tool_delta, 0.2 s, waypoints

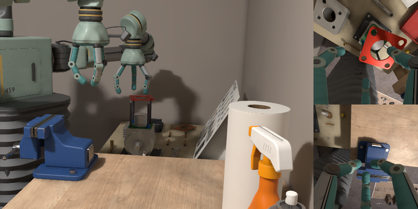R -168 145 985, 0 100 0, -47 0 -88, 22, tips 0 -19 146, 16 10 147, -16 10 146. L -83 234 1389, 0 100 0, 86 0 -51, 95, tips 0 56 147, 48 -28 148, -47 -27 147. Base. Camera 494, 1 21 98, 100 -3 0

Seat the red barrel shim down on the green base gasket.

R500500500500500500501t500500500i499500500m500500500 L499507499500500484521t500509500i509495500m491494500 B500500500
